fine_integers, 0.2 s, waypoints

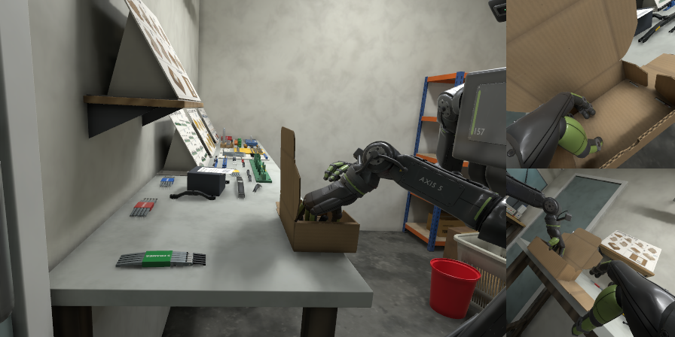R 394 -220 904, 61 43 -67, 54 39 75, 96, tips 15 -9 124, 24 102 125, 6 104 126, -10 40 67, -21 39 60. L 522 47 868, 0 -20 -98, -99 15 -3, 43, tips 15 -18 124, 24 -76 126, 7 -76 125, -10 -40 66, -21 -39 59. Base. Camera 722 729 1144, -7 -98 -19, -100 6 5
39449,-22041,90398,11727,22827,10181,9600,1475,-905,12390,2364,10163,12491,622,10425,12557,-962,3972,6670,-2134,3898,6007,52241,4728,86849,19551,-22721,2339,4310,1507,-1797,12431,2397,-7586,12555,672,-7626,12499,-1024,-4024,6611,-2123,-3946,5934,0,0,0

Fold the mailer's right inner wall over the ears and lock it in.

39743,-21982,87874,11721,22818,10191,7295,1475,395,12490,2364,8763,12591,622,9325,12557,-981,3959,6709,-2070,3900,6060,52023,4785,85170,19537,-22638,2160,4749,1582,-1808,12468,2394,-7582,12557,717,-8491,12727,-960,-4021,6645,-2169,-3943,5959,17,-10,-1
